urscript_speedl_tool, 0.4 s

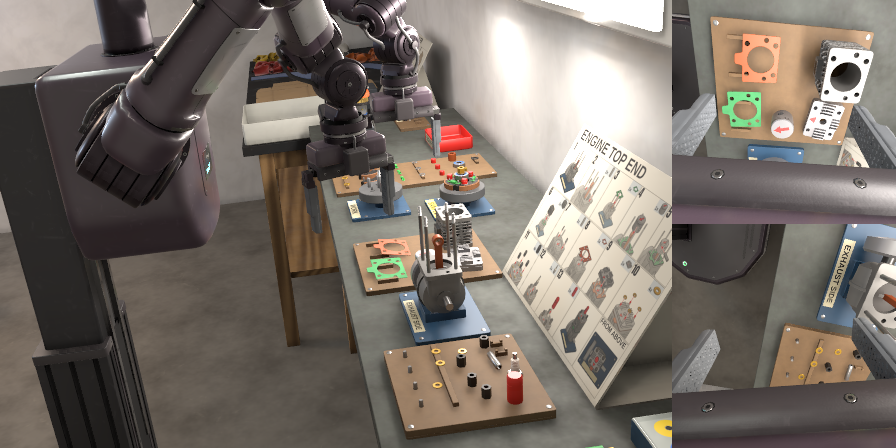R -19 428 1086, 0 100 0, 92 0 39, 110. L 86 437 1398, 0 100 0, 100 0 9, 110. Base. Camera 630, -4 38 93, 99 11 0

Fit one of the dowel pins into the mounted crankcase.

speedl(in_tool([-0.134, 0.026, 0.024, -0.01, 0.00, 1.80]), a=5) # right
rq_move(0) # right
speedl(in_tool([0.001, -0.001, 0.000, 0.00, 0.00, 0.00]), a=5) # left
rq_move(0) # left
set_base([0.000, 0.000, 0.000])
